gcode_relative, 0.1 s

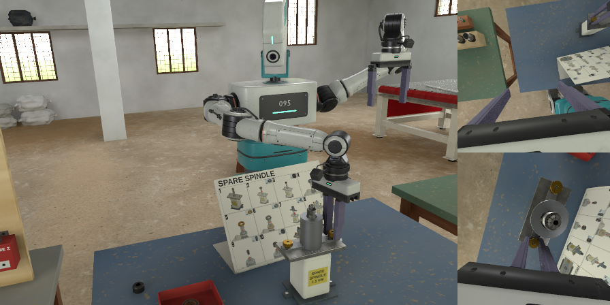R 589 -81 173, 0 0 -100, -98 -19 0, 24. L 341 300 478, 0 0 -100, 0 -100 0, 128. Base. Camera 1348 -641 689, -91 31 -29, 33 94 -4

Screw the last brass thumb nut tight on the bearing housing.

T1 G91 G1 X-0.3 Y-0.1 Z-0.1 A0.0 B0.0 C-2.8 S39.3
